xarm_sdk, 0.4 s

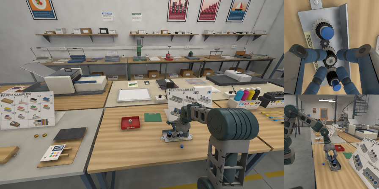R 501 -276 61, 28 -10 -95, 42 -88 21, 35, tips 0 -27 157, 27 0 157, 0 27 157, -27 0 157. Base. Camera 28 138 702, 84 -24 -49, -27 -96 0
arm.set_servo_cartesian([501.3, -276.3, 61.0, 167.4, -12.1, 28.2])
arm.set_gripper_position(183)
arm.move_thumb(0.0, -26.9, 156.8)
arm.move_index(26.7, 0.0, 156.5)
arm.move_middle(0.0, 26.7, 156.6)
arm.move_ring(-27.1, 0.0, 157.2)
base.move(0.0, 0.0, 0.0)

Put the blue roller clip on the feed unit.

arm.set_servo_cartesian([445.6, -268.8, 86.3, 174.5, -5.6, 28.5])
arm.set_gripper_position(193)
arm.move_thumb(0.0, -27.5, 157.8)
arm.move_index(27.5, 0.0, 157.5)
arm.move_middle(0.0, 27.5, 157.6)
arm.move_ring(-28.4, 0.0, 157.2)
